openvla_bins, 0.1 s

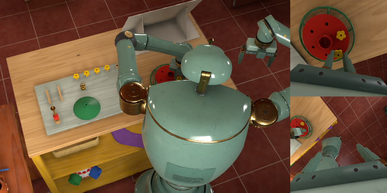R 459 -146 1562, -2 54 84, 99 11 -5, 110. L 175 -95 1891, -2 54 84, 96 24 -13, 28. Camera 2393, 2 -54 -84

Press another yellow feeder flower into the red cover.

128 128 128 128 128 128 255 128 128 128 128 128 128 0
